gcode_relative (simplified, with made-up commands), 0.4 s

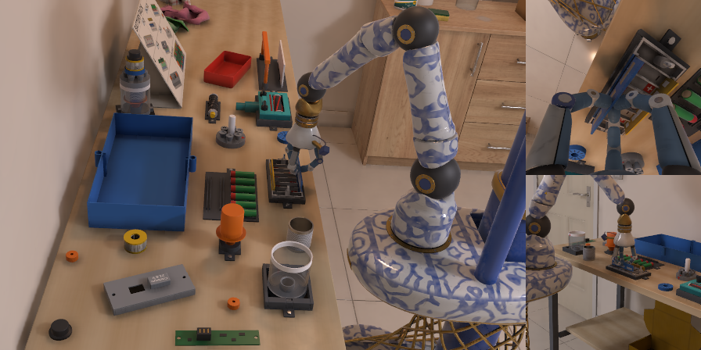R 341 -231 40, 2 2 -100, 100 1 2, 1, tips 0 -11 132, 6 5 132, -6 5 132. Base. Camera 574 1213 994, -8 -83 -56, -100 3 9

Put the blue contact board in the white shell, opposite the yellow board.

G91 G1 X0.2 Y1.4 Z-4.2 A0.2 B-1.1 C0.0 S0.0
